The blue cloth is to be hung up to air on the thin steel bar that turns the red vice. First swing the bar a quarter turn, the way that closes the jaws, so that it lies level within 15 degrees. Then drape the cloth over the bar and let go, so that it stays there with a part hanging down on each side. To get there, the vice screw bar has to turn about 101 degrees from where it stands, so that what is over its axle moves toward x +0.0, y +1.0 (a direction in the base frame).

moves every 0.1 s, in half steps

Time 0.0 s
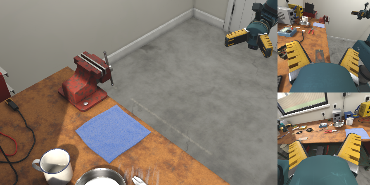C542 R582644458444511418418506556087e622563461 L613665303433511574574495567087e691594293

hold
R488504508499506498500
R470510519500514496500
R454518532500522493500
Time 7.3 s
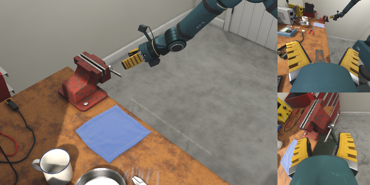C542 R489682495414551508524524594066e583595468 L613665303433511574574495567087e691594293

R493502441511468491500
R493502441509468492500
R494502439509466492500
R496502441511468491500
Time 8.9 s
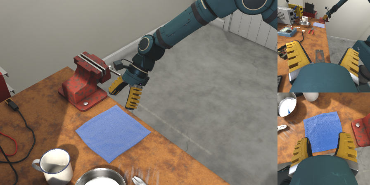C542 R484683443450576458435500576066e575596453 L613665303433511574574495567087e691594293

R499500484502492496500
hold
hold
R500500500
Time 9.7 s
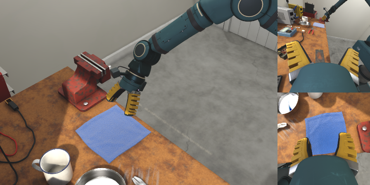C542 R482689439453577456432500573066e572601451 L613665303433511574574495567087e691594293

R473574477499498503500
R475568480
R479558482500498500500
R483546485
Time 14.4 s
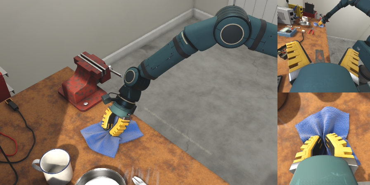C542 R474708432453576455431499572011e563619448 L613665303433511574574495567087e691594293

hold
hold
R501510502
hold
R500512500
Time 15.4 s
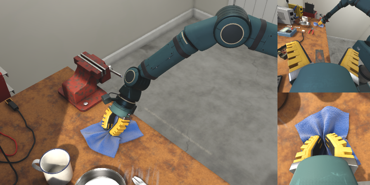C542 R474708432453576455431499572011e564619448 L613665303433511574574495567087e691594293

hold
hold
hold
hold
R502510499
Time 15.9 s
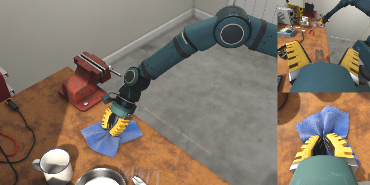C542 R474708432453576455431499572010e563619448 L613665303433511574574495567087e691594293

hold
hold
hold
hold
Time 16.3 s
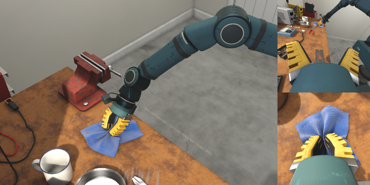C542 R474708432453576456431499572010e564619448 L613665303433511574574495567087e691594293

R500512500
hold
hold
R502484503
R506464506
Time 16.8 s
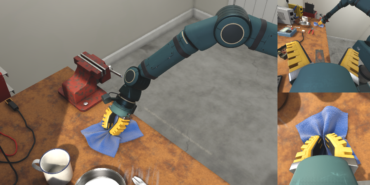C542 R474706433453576456431499572009e564618448 L613665303433511574574495567087e691594293

R510440508
R515424512
R519420530505498504500
R527428549509498506500
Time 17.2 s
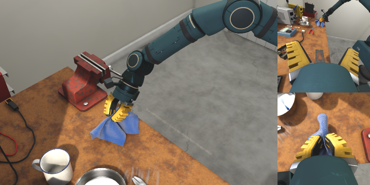C542 R477693435453576456430499572009e569605449 L613665303433511574574495567087e691594293

R533446562511498510500
R535460566512498511500
R529470557511498510500
R524478544509498506500
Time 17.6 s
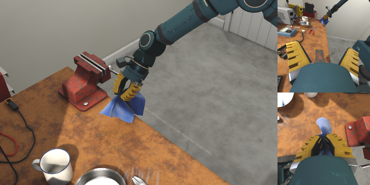C542 R485681450447576462430486570009e577594455 L613665303433511574574495567087e691594293

R512490523505500504500
hold
hold
hold
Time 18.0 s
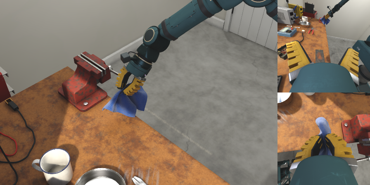C542 R486680453445576464431483570009e579592456 L613665303433511574574495567087e691594293

hold
hold
R500500500
hold
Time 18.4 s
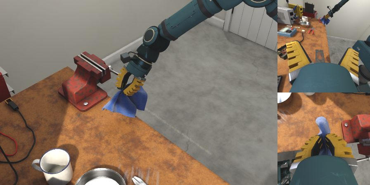C542 R486680453446576464430483570009e579592456 L613665303433511574574495567087e691594293

hold
hold
hold
R502500503
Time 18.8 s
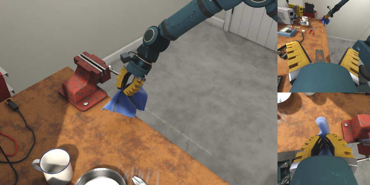C542 R486680453446576464430483570009e579592456 L613665303433511574574495567087e691594293

R510504522502500503500
R519510545506500506500
R529516567507498507500
R532518577509498511500
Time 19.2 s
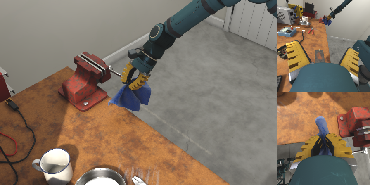C542 R491683464442575467431477569009e582592461 L613665303433511574574495567087e691594293

R530520580509500511500
R524518578508500509500
R498514563507500507500
R473510558506500506500
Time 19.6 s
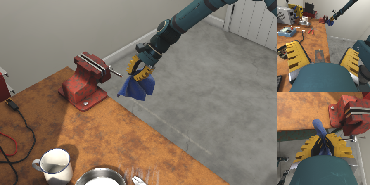C542 R493686479437572472433468567009e584595469 L613665303433511574574495567087e691594293

R463508545504500502500
R462506541504500502500
R464502533
R468502532
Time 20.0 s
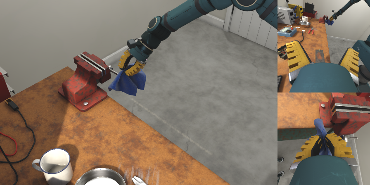C542 R485687488437572473433466566009e579603471 L613665303433511574574495567087e691594293

R469502529497500499500
R471504528
R473506524496500498500
R476506525494502494500
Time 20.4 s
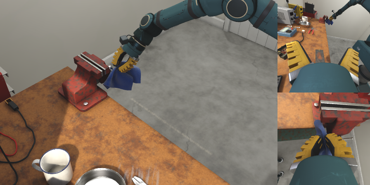C542 R480688494438573471433468567009e575612472 L613665303433511574574495567087e691594293

R476506522494500494500
R480506520494500494500
R489504512
hold
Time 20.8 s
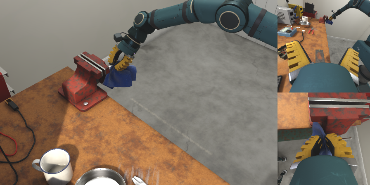C542 R476689498441574468432474568009e572622473 L613665303433511574574495567087e691594293

hold
R500500500
hold
hold
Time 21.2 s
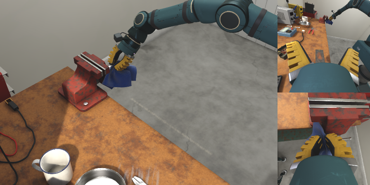C542 R476689498440574468432474568009e572622473 L613665303433511574574495567087e691594293

hold
hold
hold
hold
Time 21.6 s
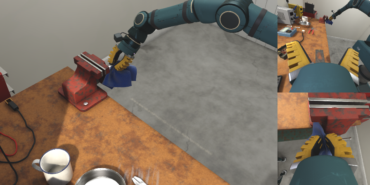C542 R476689498440574468432474568009e572622473 L613665303433511574574495567087e691594293

hold
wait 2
R498500501500500500508
R496498505
R492496510500500500523
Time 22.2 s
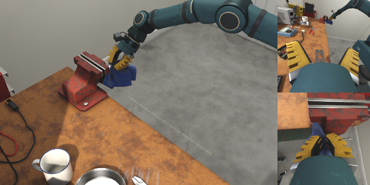C542 R475689498440574469432474568009e572622473 L613665303433511574574495567087e691594293

R489494512
R488492510499500498530
R489484509
R493478507
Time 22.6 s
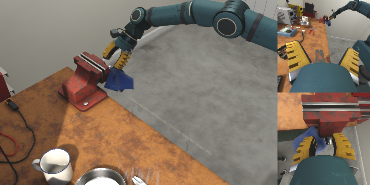C542 R473686501441574468431475568042e571627473 L613665303433511574574495567087e691594293

R496468505
R499458503
R511448502
R526440507500500500540
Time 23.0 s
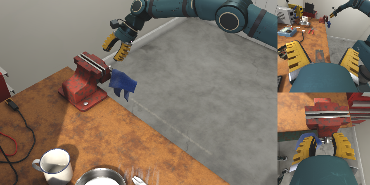C542 R474676502441574468432475568042e572622473 L612665303433511574574495567087e691594293

R549436509501500502540
R569436511500500500540
R576442508500500500540
R572452509500500500521
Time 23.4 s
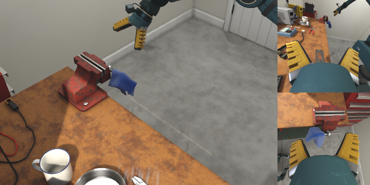C542 R487664503440574469432474569082e582601473 L613665303433511574574495567087e691594293

R562464508
R546474506
R525486503
R508496502
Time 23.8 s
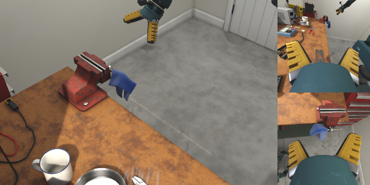C542 R497658504440574469432474569087e589591472 L613665303433511574574495567087e691594293

hold
hold
hold
hold
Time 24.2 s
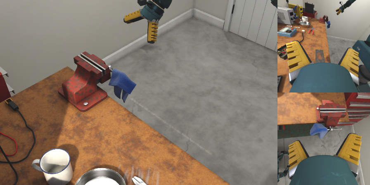C542 R497658505440574469432474568087e589591472 L613665303433511574574495567087e691594293

hold
hold
hold
hold
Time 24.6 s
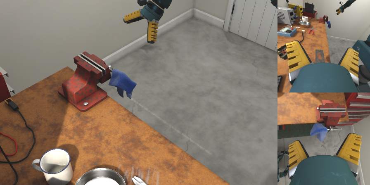C542 R497658505440574468432474568087e589591472 L613665303433511574574495567087e691594293

hold
hold
hold
hold
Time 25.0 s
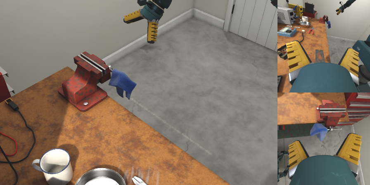C542 R497658505440574469432474568087e589591472 L613665303433511574574495567087e691594293

hold
hold
hold
hold
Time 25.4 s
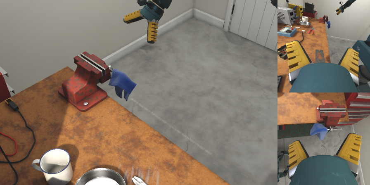C542 R497658505440574469432474568087e589591472 L613665303433511574574495567087e691594293

hold
hold
hold
hold
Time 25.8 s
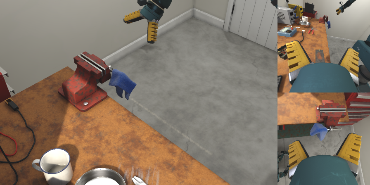C542 R497658505440574469432474568087e589591472 L613665303433511574574495567087e691594293

hold
hold
hold
hold
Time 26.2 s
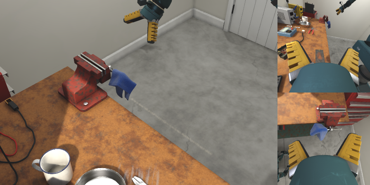C542 R497658505440574469432474568087e589591472 L613665303433511574574495567087e691594293

hold
hold
hold
hold
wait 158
done
